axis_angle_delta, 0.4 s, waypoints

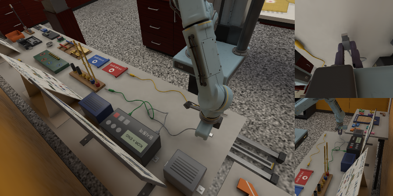R 495 268 808, -1 1 -100, 99 14 0, 15. Base. Camera 868 370 1402, -46 -50 -74, -65 76 -11

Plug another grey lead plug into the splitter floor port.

position: 3.0 2.6 2.0; rotation: -0.02 0.00 -1.00 35.3; gripper: 0.1
base: 0.0 -0.1 0.0
